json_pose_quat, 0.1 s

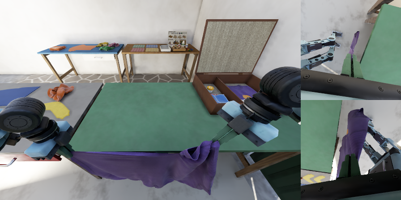R 325 -217 1068, -9 35 -93, -86 -49 -10, 3. L 322 308 971, -9 -9 -99, 100 1 -9, 3. Base. Head 0 41. Camera 169 0 1376, 75 0 -66, 0 -100 0
{"right": {"position": [0.325, -0.217, 1.068], "rotation": [0.130, -0.854, 0.487, 0.128], "gripper": 0.003}, "left": {"position": [0.322, 0.308, 0.971], "rotation": [0.000, 0.700, 0.711, -0.063], "gripper": 0.003}, "base": [0.000, 0.000, 0.000], "head": [0.000, 0.721]}

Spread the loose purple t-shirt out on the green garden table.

{"right": {"rotation": [0.130, -0.854, 0.487, 0.129]}, "left": {"position": [0.323, 0.309, 0.971], "gripper": 0.004}, "head": [0.000, 0.719]}
